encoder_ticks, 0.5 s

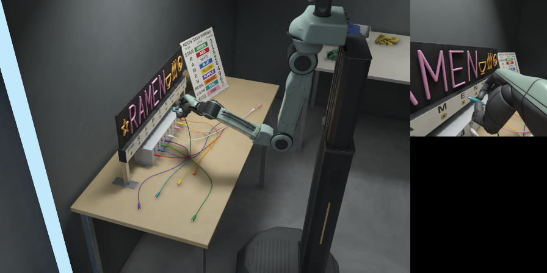R joints 1 0 116 -45 -66 86, 634 -141 1084, 68 -11 -72, 16 -94 30, 0, tips 22 45 128, 24 69 131, 8 54 76, -13 51 67. Torso joints 774. Base. Camera 230 1709 2305, 11 -80 -59, -99 -14 0
2058,2053,3368,1534,1298,3032,0,22,45,128,24,69,131,8,54,76,-13,51,67,774,0,0,2048

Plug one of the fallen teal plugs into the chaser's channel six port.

2103,2081,3303,1571,1125,3122,0,22,51,125,25,62,128,8,54,76,-13,51,67,774,0,0,2048
